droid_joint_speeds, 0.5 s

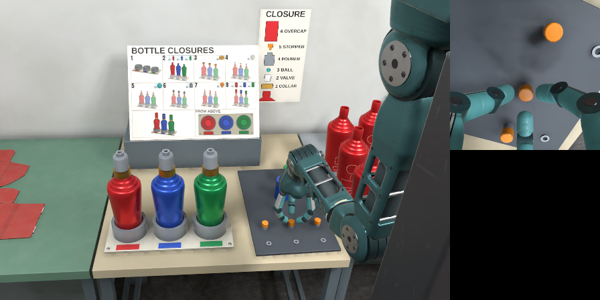R joints -7 -3 99 -16 -59 -155, 425 16 49, -1 0 -100, -97 25 1, 27, tips 0 -22 152, 19 11 152, -19 11 152. Torso joints 755. Base. Camera -422 391 839, 82 -18 -54, -19 -98 2

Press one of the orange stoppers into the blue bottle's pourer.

[0.00, 0.00, -0.11, -0.02, 0.10, 0.03, 1.00, 0.000, 0.016, 0.000, -0.009, -0.005, 0.000, 0.009, -0.005, 0.000, 0.000, 0.000, 0.000, 0.000]
